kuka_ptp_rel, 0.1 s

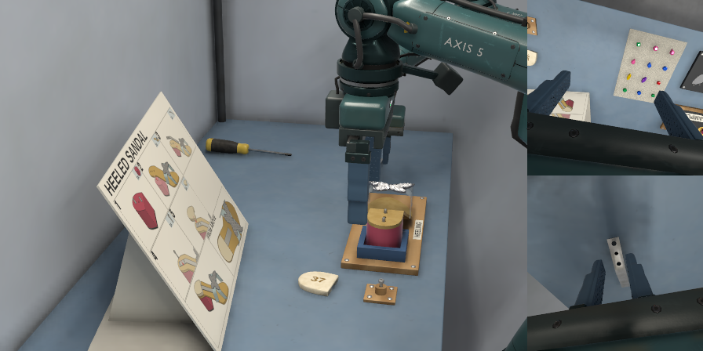R joints 94 58 -107 113 -103 89 -34, 415 -307 51, 1 -27 -96, 100 2 1, 28. L joints 2 113 16 100 116 -102 16, 349 449 307, 0 0 -100, 0 100 0, 110. Torso joints 381. Base. Camera 252 1291 683, 23 -89 -39, -97 -24 -2

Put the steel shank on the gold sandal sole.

R: PTP_REL {A1 -0.50, A2 -0.20, A3 -0.27, A4 -0.63, A5 -0.50, A6 -0.36, A7 -0.02}
